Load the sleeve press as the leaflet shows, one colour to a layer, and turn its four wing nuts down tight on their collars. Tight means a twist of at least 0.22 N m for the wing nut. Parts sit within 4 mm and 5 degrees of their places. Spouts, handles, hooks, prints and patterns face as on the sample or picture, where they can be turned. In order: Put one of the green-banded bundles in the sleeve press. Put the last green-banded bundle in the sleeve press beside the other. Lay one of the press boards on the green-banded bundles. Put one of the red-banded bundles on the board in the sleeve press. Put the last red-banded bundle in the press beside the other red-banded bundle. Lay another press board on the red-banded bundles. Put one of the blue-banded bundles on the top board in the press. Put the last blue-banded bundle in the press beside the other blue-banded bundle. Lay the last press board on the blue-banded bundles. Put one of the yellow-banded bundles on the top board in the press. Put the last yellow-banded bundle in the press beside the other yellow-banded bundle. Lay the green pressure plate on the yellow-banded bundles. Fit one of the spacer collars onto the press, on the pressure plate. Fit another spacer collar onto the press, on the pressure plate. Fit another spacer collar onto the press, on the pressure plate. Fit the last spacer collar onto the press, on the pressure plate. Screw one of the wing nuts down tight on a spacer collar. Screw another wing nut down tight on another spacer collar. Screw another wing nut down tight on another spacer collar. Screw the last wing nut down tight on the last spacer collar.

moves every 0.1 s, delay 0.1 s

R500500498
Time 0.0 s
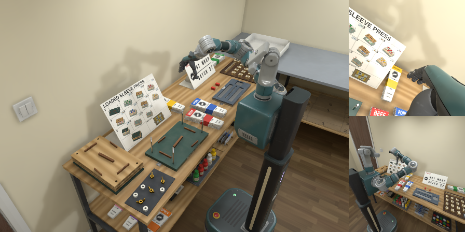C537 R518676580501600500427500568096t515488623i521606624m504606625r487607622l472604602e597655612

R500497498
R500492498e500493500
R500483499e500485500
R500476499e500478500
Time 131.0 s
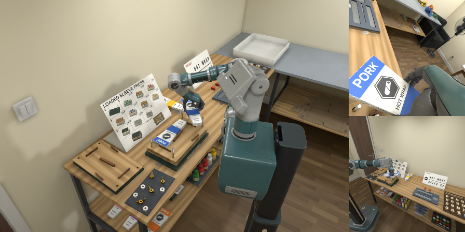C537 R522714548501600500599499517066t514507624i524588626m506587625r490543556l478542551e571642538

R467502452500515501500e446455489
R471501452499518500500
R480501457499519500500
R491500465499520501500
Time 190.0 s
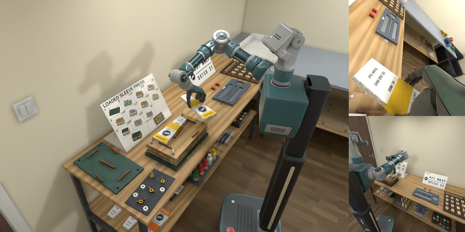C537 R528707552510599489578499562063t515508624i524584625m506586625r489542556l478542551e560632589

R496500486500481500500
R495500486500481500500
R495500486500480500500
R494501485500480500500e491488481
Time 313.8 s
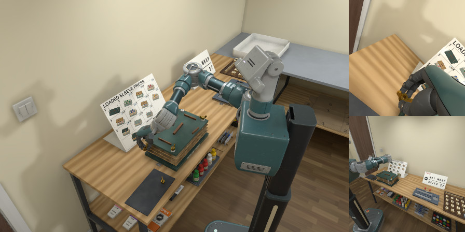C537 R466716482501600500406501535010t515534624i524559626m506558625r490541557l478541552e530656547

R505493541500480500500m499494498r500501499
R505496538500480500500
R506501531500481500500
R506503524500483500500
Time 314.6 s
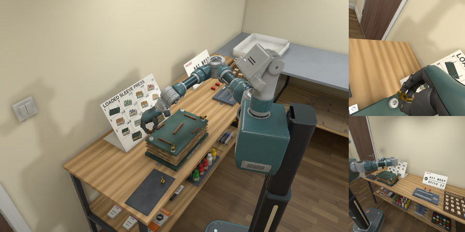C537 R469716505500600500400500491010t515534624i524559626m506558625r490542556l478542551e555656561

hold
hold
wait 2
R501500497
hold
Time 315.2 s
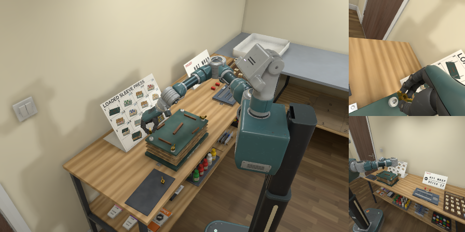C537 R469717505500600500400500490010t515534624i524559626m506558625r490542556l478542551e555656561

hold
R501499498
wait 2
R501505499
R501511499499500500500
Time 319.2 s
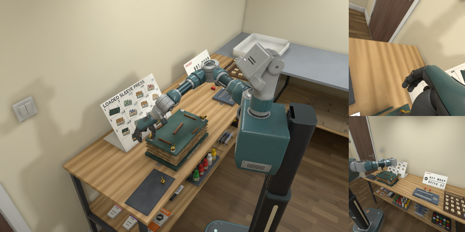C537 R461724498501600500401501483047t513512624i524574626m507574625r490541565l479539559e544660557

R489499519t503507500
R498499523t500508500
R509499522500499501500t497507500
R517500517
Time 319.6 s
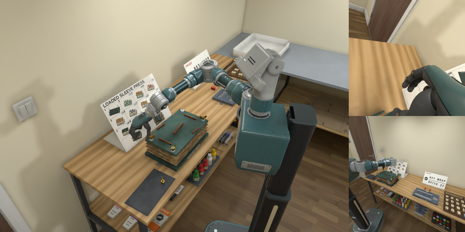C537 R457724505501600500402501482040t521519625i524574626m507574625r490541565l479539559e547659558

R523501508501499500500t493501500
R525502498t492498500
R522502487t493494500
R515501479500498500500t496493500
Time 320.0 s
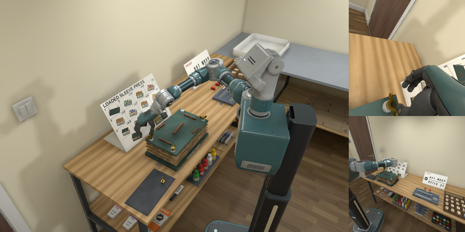C537 R465724508500600501402500481034t513525624i524574626m507574625r490541565l479539559e554659561

R503500474t500493500
R493500475t502494500e480498492
R484500482t504496500
R479499491500499500500t505499501
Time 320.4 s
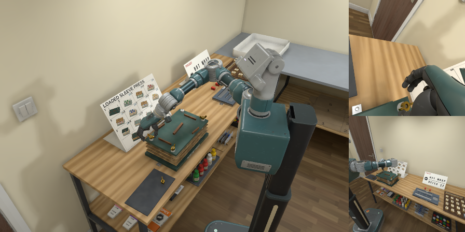C537 R466724499500600501402500479044t510515624i524574626m507574625r490541565l479539559e547659558

R479499502t506502501
R481499512500499500500t505505500
R489499519t503508500
R498500523t499509499
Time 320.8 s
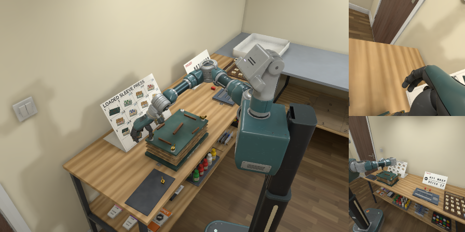C537 R458724500501600500403501478047t519512625i524574626m507574625r490541565l479539559e544659557

R509500522500499501500t497507499
R517500518t493505500
R524501508501499500500t492501500
R525501498t491497501
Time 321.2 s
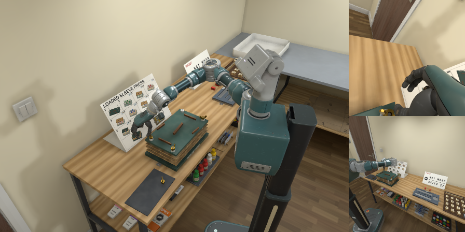C537 R461724508500600500403500477034t520525624i524574626m507574625r490541565l479539559e552659560

R521502489500498499500t492493501
R514501482t496492501
R505500481500499500500t500492500
R499500483t503494500
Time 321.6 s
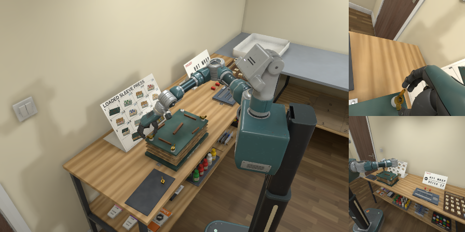C537 R468724504501600500403501475039t509520624i524574626m507574625r490541565l479539559e553659561

R499500490t504496500
R500499495500499500500t506498501
Rt506500501
Rt506502500
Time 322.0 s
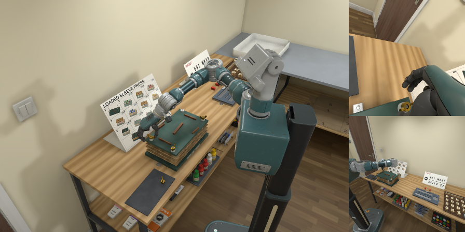C537 R467724501501600500403501474046t512514624i524574626m507574625r490541565l479539559e551660560

R501500499t504502500i500496500m500497500
R503499501500498500500t502502500i500491500m500491500
R504499504500496500500t501506499i499498499m500498499
R504499507500495500500t501521497i499493498m499493497r500500499l500500498
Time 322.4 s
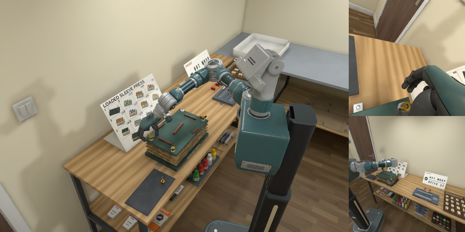C537 R468724501501600500404501472039t515515625i524568626m507569625r490541565l479539559e553659561

R504500506500495500500t502534491i498486496m499487495r500500497
R503500504500495500500t499498501i500500501m500500501r500500501l500500501
R502499500i501501502m501500503
R501499499501508500500t500504500i500501501m500500501r500500501l500500501
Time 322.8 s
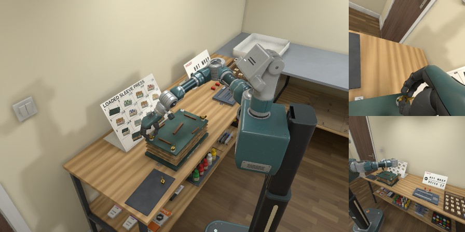C537 R469724504501600500406500466019t516529623i523563624m506563624r490541565l479539559e555659561

R502500499501522500500t503528491i499488496m499488495r500500497l500500497
R502500498500535500500t505541483i498482493m499483492l501500497e488502495
R500499498500544501500t499499501i501502501m500500501r500500501l500500501
R498499499501549500500t499505499i500502502m500496499r500500501l500500501
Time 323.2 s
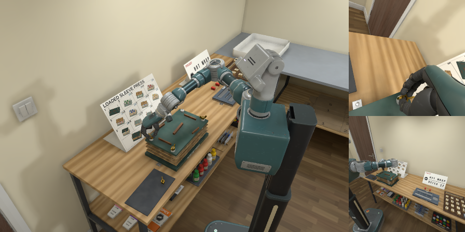C537 R470724504501600500400501500002t517541621i523554622m506560624r490541563l479539557e551660560

R498501499501550500500t501510496i499499500m500492497r500500497l500501498
R499501500501550500500t501505498i499498499m500495498r500500497
R500501500501550500500t501503500i500499500m500495499r500500497
R500501500501550500500t501500500i501502501m500497499r500500497l501501498
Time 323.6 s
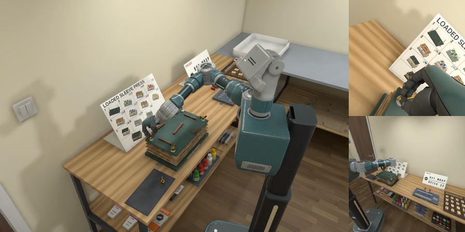C537 R469724504500600500423500564003t515540621i522555623m506560624r490541562l479540556e536663551

R500501500500550499500t501499501i501502501m500497499l500501498e464502472
R501502500500550499500t501498501m500498499r500501498l500500498e465488471
R501502500501550499500t501497502i500502501m500498500e468476472
R502502500501550499500t501496502r499501501l500499501e471475472
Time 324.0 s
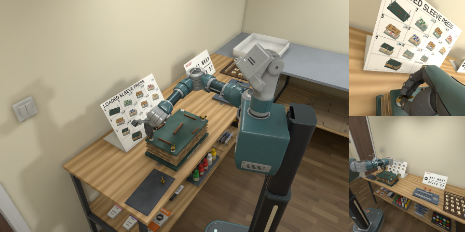C537 R468724505500600499482501598005t514539622i523557624m507561625r490541559l478541553e522660540

R502502500501550499500t501495502m500498500r500500502
R502502500500550499500i500501500r500499503l501500502
R502503500500550499500t502495501r500499503l501500502
R503502500500550499500m499498499l501500502
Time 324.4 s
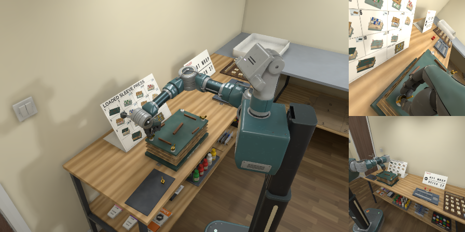C537 R468723505500600500549500587007t513538623i523559625m507561626r490541561l479540555e516659533

R502502499500550500500r500500502l500499502
R502502498500550500500
R502502498499550500500r500500501
R502502498499550500500l500500501
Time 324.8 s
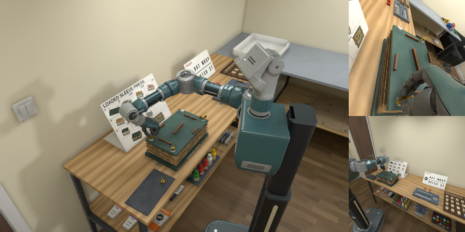C537 R469723506500600501593500536008t512537622i523559625m506561626r490541564l479539557e515661531

R502502498499550500500r500500501
R502502498499550500500t503496502
R501502498499550500500e511476516
R501502498499550500500i501501501
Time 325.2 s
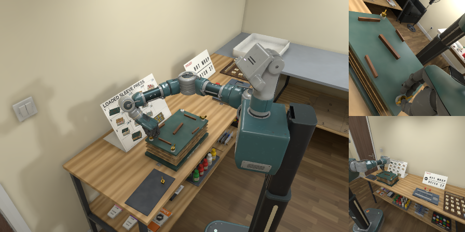C537 R470723505500600500595500468009t512536623i523559625m506561626r490540564l478539558e519661536

R501502498500551500500
R501502498499551500500m500498499
R500502498499551501500
R500502498499551501500
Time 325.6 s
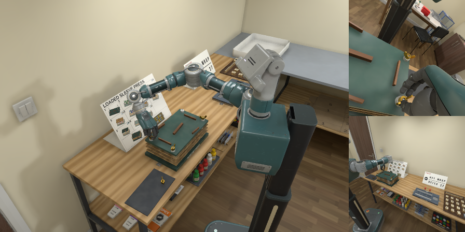C537 R470723505500600501553500415010t511536623i524560626m507562626r490540565l478539558e530657547

R500502499499551501500
R500502499500550500500
R500502499500549500500
R500502499499543501500e524474511
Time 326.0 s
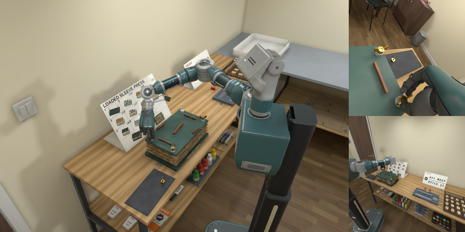C537 R470723504501600501486501401011t510536623i524560626m507563626r490540565l478539558e544655557

R500502499499534501500
R501502500499520501500
R501502500
hold
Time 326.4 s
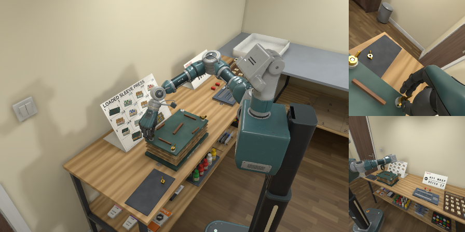C537 R470724504500600500449500414011t509535623i524560626m507563626r490540565l478539558e548648558

hold
R501502501501491500500
R501502501501480500500
R501502501500469500500
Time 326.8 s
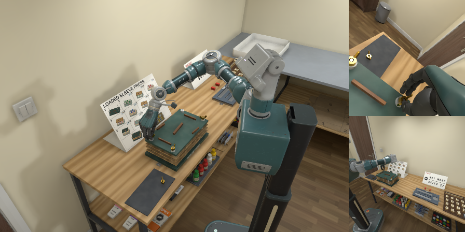C537 R470723504500600500456500410011t510536623i524560626m507563626r490540565l478539558e547649558

R501502501499464500500
R501501500499465500500
R501500499500471500500
R501495498500483500500
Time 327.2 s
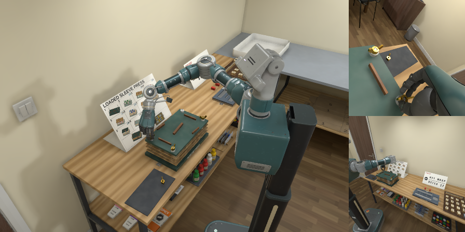C537 R470724505500600500501500400013t515533624i524560626m507561625r490540565l478539558e538654553

R501490498
R501487499t500499500i500502500m500502500
R501488500t500498500i500503500m500503500r500500502l500500501
R501492499
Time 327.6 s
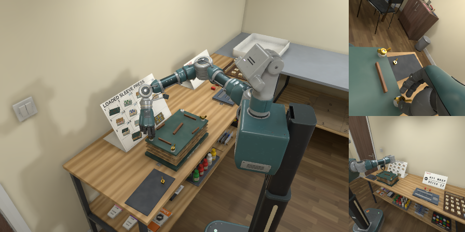C537 R470720505500600499511499401014t515532625i524561626m507561625r490540565l478539558e538652553

R501497499500498500500r500500501
R501499499500489500500
R500500499500478500500
R500500499501466500500e472502480
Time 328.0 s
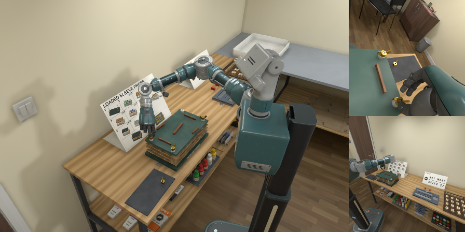C537 R470719505500600499521499402017t515531624i524563626m507563625r490540566l478539559e535652551

R500500499501458500500
R500499499500454500500
R500499500500453500500
R500499500500453500500
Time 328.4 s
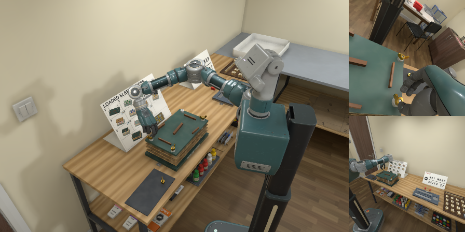C537 R470719505500600499571499430017t515531624i524563626m507563625r490540566l478539559e523653540

R500499499501453500500e476496473
R500500499501453500500e480491475
R499499499501453500500e484485477
R500499499500453500500
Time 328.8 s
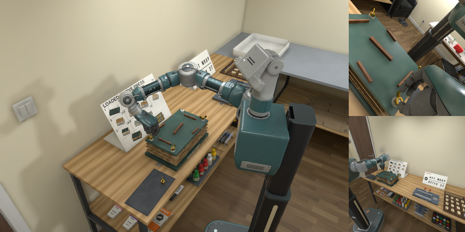C537 R469719505500600499599500489017t515531624i524563626m507563625r490540566l478539559e515649531

R500499499500454500500e491481484
R500500499500454500500e495478487
R499499498501454500500
R500500497501453500500
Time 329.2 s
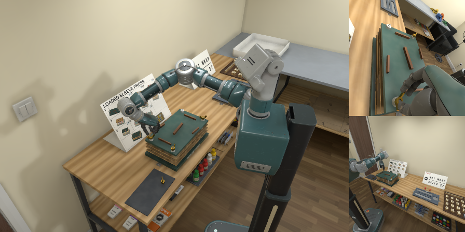C537 R469719505501600499585500552017t515531624i524563626m507563625r490540566l478539559e513641526

R500500498500453500500
R500499499500454500500
R501499498500455500500
R501499497500461500500
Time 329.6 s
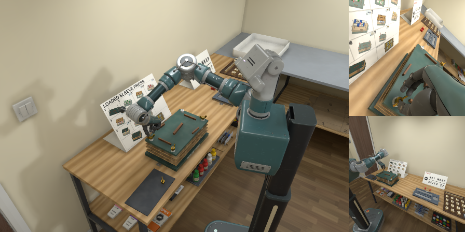C537 R468719505501600500536500593017t515531624i524563626m507563625r490540566l478539559e516636529

R501501497500469500500
R500505498500483500500
R500510499500494500500
R500512499
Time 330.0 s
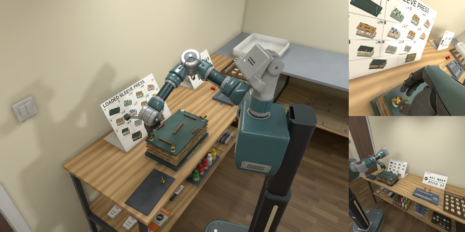C537 R469720505501600500499500600017t515531624i524563626m507563625r490540566l478539559e519636532

R501510499500502500500
R502506499500511500500
R501502499500522500500
R501500499500533500500e489507488
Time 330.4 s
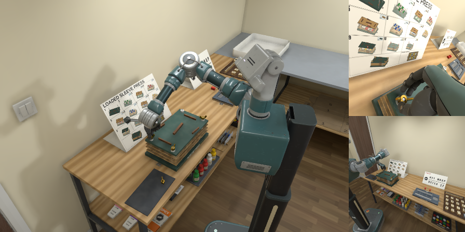C537 R469724505501600500509500600017t515531624i524563626m507563625r490540566l478539559e516639530

R501499500501540500500
R501499500501543500500
R502500500500544500500
R503500499500544500500m499497500
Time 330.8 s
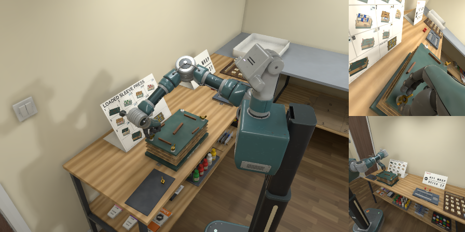C537 R468724505501600500560499580020t512529625i524563626m507566626r490540566l478539559e513643526

R503500499500545500500t504502500
R502500498500545500500m499496500
R502500498500545501500t505503500m498496499e502510505
R502500498500544501500t506504499m498495498
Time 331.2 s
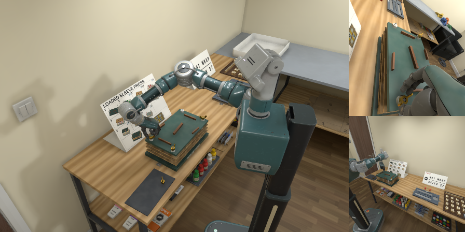C537 R469724506501600500596499529020t512529625i524563626m507565626r490540566l478539559e513648527

R502500498500544500500
R502500498500545500500t507504499m499495498
R501500498500545501500m499495498
R501500498500545501500t507505499
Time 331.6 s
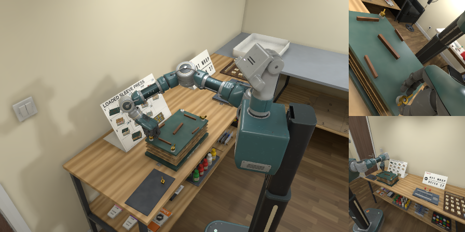C537 R470724505501600500595499467020t513529624i524563626m506565626r490540566l478539559e517651534

R501499498500545501500t507505499m499494498
R501499497500545500500t508505499
R501499498500544500500m499493498
R500499498500538501500t509506499
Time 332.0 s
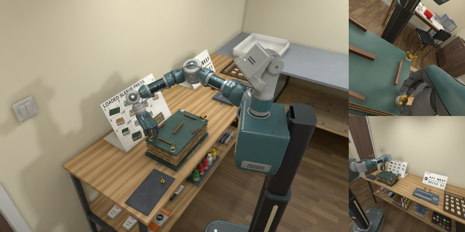C537 R470724505501600500558499419021t511528624i524563626m507566626r490540566l478539559e527651544

R499500497500531501500t513508499m498491497
R498500498500519501500t518509500
Rt523510499m496490496
Rt526510499m496489496
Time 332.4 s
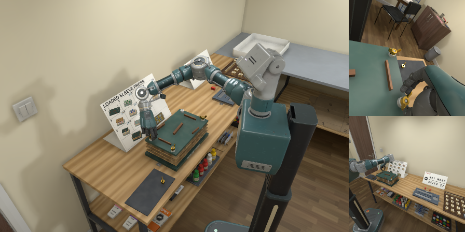C537 R471724505501600499528499404022t501528623i524563626m510566626r490540566l478539559e532651549

Rt528511499
R497500498501500501500t530509498i500502500m495490495
R497500499501482502500t531508498i500504500m495492495
R496500499500462502500t532508497m494492495
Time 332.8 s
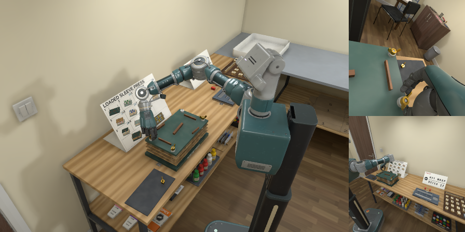C537 R471724505501600500532499405022t503528623i524564626m509566626r490540566l478539559e530651547

R497500499500451501500t531508497
R498499499500451500500m495492496
R500497499500464500500
R501496500500479500500t516506497
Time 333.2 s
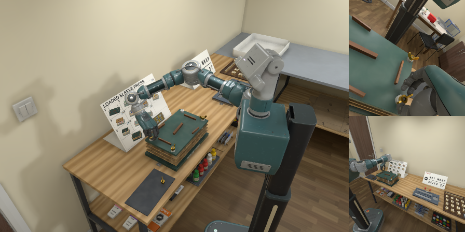C537 R469724505501600499584499445022t523529624i524567626m504565624r490540566l478539559e519653536

R502495501501488500500t510505498m499495498e494495492
R502495500501490500500t507505498m500495498
R502494500501490500500t503505499m501496499
R501494499500489500500t499504499
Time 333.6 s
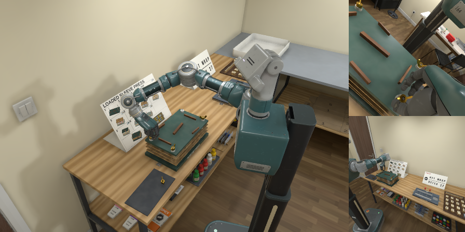C537 R469723505500600499592499462021t533529623i524567626m503563623r490540566l478539559e517651534

R501494499500489500500t496502500m501500500
R500494498500489500500t495500501m502504502
R501492498501489500500t493499501m502505502
R501490497501488500500t488497502m502504502
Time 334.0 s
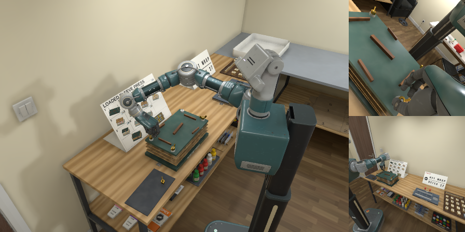C537 R469721505500600499597499477020t528531623i524567626m505564624r490540566l478539559e516649532

R504492491500490500500t489496501
R507496481500493500500t492497500
R512500467500493500500
R516503456500491500500m500501500
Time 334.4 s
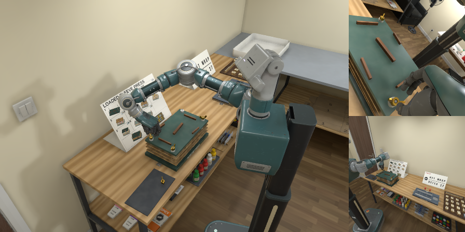C537 R471718500500600499599500489025t516527624i524567626m506566625r490540566l478539559e515648530

R519506450500489500500
R521507448500488500500e488498481
R521507447500488500500
R519508447500489500500
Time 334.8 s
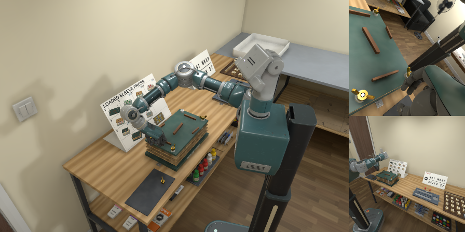C537 R479721481500600500600500505025t515527624i524567626m506567625r490540566l478539559e510647523

R515513448500490500500
R512520453500491500500
R508533466499493500500
R505544481499496500500
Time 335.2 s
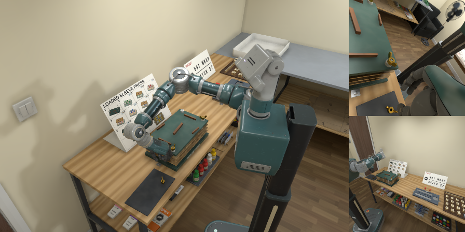C537 R485727461500600500598500519025t515527624i524567626m506567625r490540566l478539559e504652511

R502547493500498500500
R501542497500498500500
R501531499
R501520499
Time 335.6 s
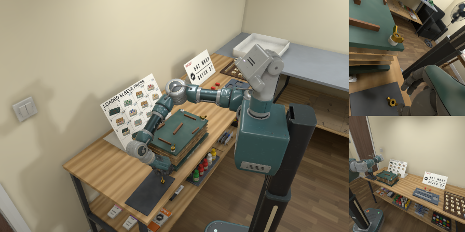C537 R485745458501600500597499523025t515527624i524567626m506567625r490540566l478539559e503663506

R501509500
hold
hold
hold
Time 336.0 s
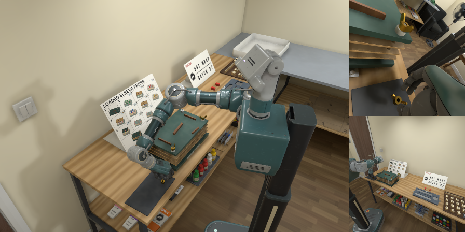C537 R485749458501600500597499523025t515527624i524567626m506567625r490540566l478539559e503664506

R500505499
R501511499
R501514499
R501513499
